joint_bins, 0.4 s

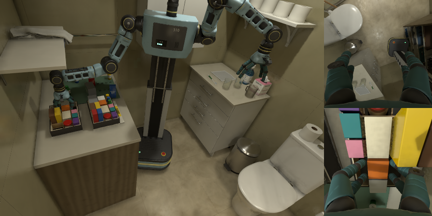R joints 17 20 59 63 -5 -88 2, 310 -615 77, 0 0 -100, 45 -89 0, 50, tips 18 -33 131, 19 33 132, -19 34 131, -19 -33 131. L joints 147 -14 119 115 -141 -65 16, 326 464 461, 0 0 -100, 0 -100 0, 112, tips 19 66 131, 19 -66 131, -19 -66 131, -19 66 131. Torso joints 922. Base. Camera 1164 -81 863, -77 8 -64, 0 99 13

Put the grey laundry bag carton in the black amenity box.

115 113 139 178 129 98 116 116 128 128 128 128 128 128 128 128 128 128 128 128 128 128 128 128 128 128 128 255 128 128 128 128 128 128 128 128 128 128 128 128 128 128 128 128
